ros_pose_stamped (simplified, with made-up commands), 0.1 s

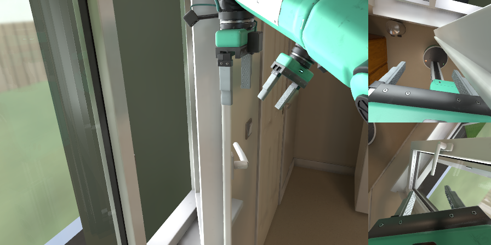R 433 -32 1516, 48 30 -82, 46 71 53, 70. L 450 220 1611, 0 0 -100, 0 -100 0, 110. Camera 265 778 1774, 46 -81 -36, -88 -47 -6
right_pose: {position: {x: 0.4331, y: -0.0320, z: 1.5156}, orientation: {x: 0.302, y: 0.905, z: 0.231, w: 0.191}}
right_gripper: {position: 0.0698}
left_pose: {position: {x: 0.4500, y: 0.2198, z: 1.6114}, orientation: {x: 1.000, y: 0.001, z: 0.000, w: 0.001}}
left_gripper: {position: 0.1100}

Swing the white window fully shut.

right_pose: {position: {x: 0.4412, y: -0.0117, z: 1.4879}, orientation: {x: 0.358, y: 0.864, z: 0.277, w: 0.221}}
right_gripper: {position: 0.0658}
left_pose: {position: {x: 0.4506, y: 0.2200, z: 1.6110}, orientation: {x: 1.000, y: 0.001, z: 0.000, w: 0.001}}
